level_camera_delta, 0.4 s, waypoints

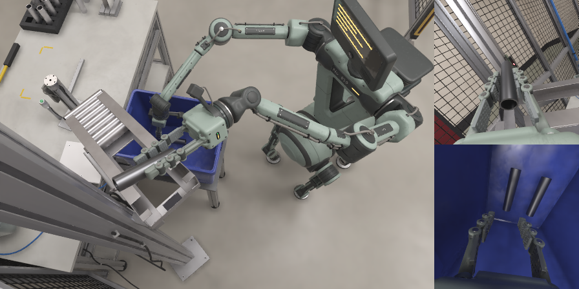R -289 1327 604, -17 98 3, -19 0 -98, 56. L -148 600 200, -76 -14 -63, -63 37 68, 29. Camera 2049, -3 93 37, 100 3 0

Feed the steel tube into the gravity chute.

R499546499 L509538487511493489471
